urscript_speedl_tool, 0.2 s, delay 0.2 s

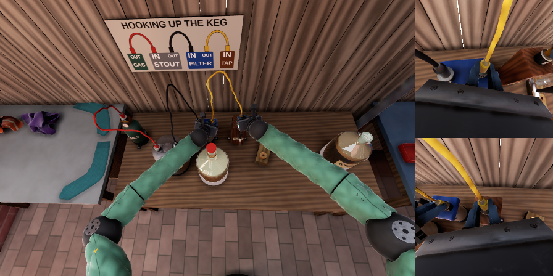R 133 859 541, -23 65 72, 96 2 29, 18. L -22 904 545, 29 59 75, 93 0 -36, 18. Base. Camera 1125, -5 89 44, 100 5 0

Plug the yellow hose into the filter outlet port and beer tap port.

speedl(in_tool([0.001, 0.000, -0.004, 0.00, 0.00, 0.00]), a=5) # right
rq_move(148) # right
speedl(in_tool([0.001, 0.002, -0.004, 0.01, -0.01, 0.00]), a=5) # left
rq_move(151) # left
set_base([0.000, 0.000, 0.00])
